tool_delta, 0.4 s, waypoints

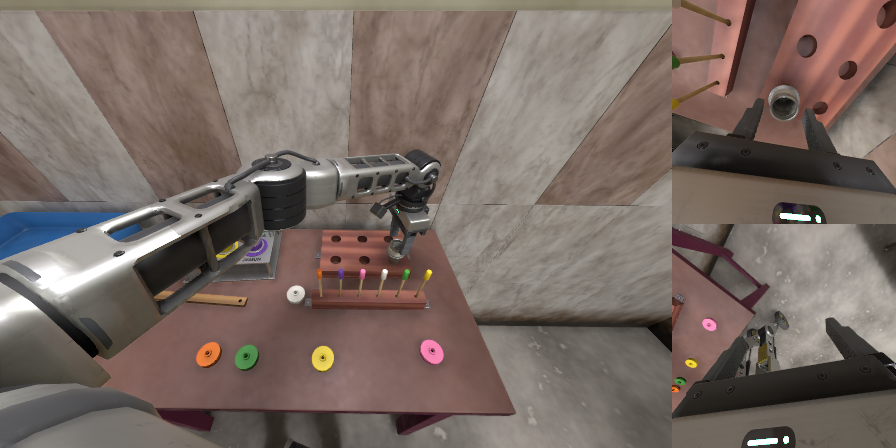R 449 289 26, 0 100 0, 81 0 -59, 110. L 164 428 396, 0 100 0, -21 0 98, 54. Base. Camera 1342, 0 68 73, 100 0 0

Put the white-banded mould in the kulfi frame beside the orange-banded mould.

R500500500500500500500 L500501520500499500500 B500500500
